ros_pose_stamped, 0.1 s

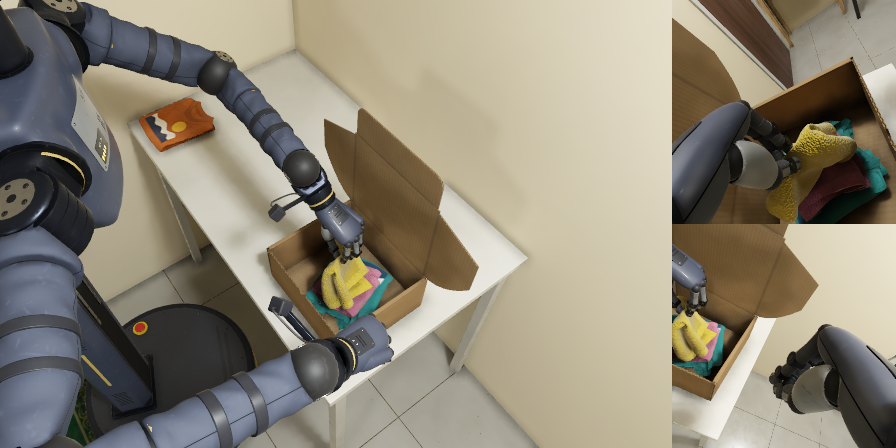R 477 -386 1084, 1 22 -97, 94 34 9, 0, tips 13 42 123, 22 49 125, 4 51 125, -13 51 121, -28 53 109. L 527 -123 942, 2 -3 -100, -59 80 -4, 1, tips 19 -39 124, 20 -56 127, 5 -52 125, -13 -47 122, -28 -49 110. Base. Camera 347 -730 1933, 16 56 -81, 96 -27 0
right_pose: {position: {x: 0.4769, y: -0.3861, z: 1.0837}, orientation: {x: -0.566, y: -0.817, z: -0.095, w: 0.060}}
right_gripper: {position: 0.0000}
right_thumb: {thumb_x: 0.0129, thumb_y: 0.0416, thumb_z: 0.1234}
right_index: {index_x: 0.0223, index_y: 0.0488, index_z: 0.1251}
right_middle: {middle_x: 0.0035, middle_y: 0.0507, middle_z: 0.1251}
right_ring: {ring_x: -0.0125, ring_y: 0.0505, ring_z: 0.1212}
right_little: {little_x: -0.0278, little_y: 0.0528, little_z: 0.1092}
left_pose: {position: {x: 0.5272, y: -0.1225, z: 0.9416}, orientation: {x: -0.312, y: 0.950, z: -0.020, w: 0.005}}
left_gripper: {position: 0.0008}
left_thumb: {thumb_x: 0.0195, thumb_y: -0.0386, thumb_z: 0.1245}
left_index: {index_x: 0.0201, index_y: -0.0564, index_z: 0.1267}
left_middle: {middle_x: 0.0048, middle_y: -0.0523, middle_z: 0.1246}
left_ring: {ring_x: -0.0129, ring_y: -0.0474, ring_z: 0.1218}
left_little: {little_x: -0.0276, little_y: -0.0494, little_z: 0.1095}
base: {forward: 0.0000, left: 0.0000, turn_left: 0.000}

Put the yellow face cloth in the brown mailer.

right_pose: {position: {x: 0.4768, y: -0.3859, z: 1.0838}, orientation: {x: -0.566, y: -0.817, z: -0.094, w: 0.061}}
right_thumb: {thumb_x: 0.0137, thumb_y: 0.0451, thumb_z: 0.1228}
right_index: {index_x: 0.0230, index_y: 0.0516, index_z: 0.1260}
right_middle: {middle_x: 0.0036, middle_y: 0.0497, middle_z: 0.1246}
right_ring: {ring_x: -0.0126, ring_y: 0.0498, ring_z: 0.1212}
left_pose: {position: {x: 0.5191, y: -0.1139, z: 0.9290}, orientation: {x: -0.311, y: 0.950, z: -0.024, w: 0.005}}
left_gripper: {position: 0.0000}
left_thumb: {thumb_x: 0.0178, thumb_y: -0.0626, thumb_z: 0.1139}
left_index: {index_x: 0.0196, index_y: -0.0389, index_z: 0.1197}
left_middle: {middle_x: 0.0049, middle_y: -0.0474, middle_z: 0.1220}
left_ring: {ring_x: -0.0129, ring_y: -0.0472, ring_z: 0.1217}
left_little: {little_x: -0.0278, little_y: -0.0497, little_z: 0.1095}
